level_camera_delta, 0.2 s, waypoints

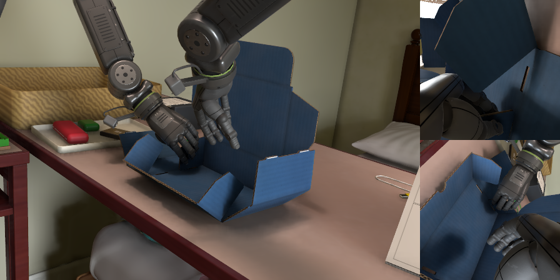R 40 195 702, 49 87 3, -39 19 90, 61, tips 12 2 104, 17 77 105, 3 76 105, -10 77 102, -24 78 91. L -26 293 895, 50 76 41, -58 -5 81, 0, tips 13 -36 105, 19 -47 105, 3 -45 104, -11 -43 102, -23 -43 92. Base. Camera 1124, 3 27 96, 100 -10 0

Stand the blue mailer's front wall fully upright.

R501502479502473477501t500500500m500499500r500500500l500500500 L500504500500500501500t504482492i498511495m500503499r501503499l500500500 B500500500
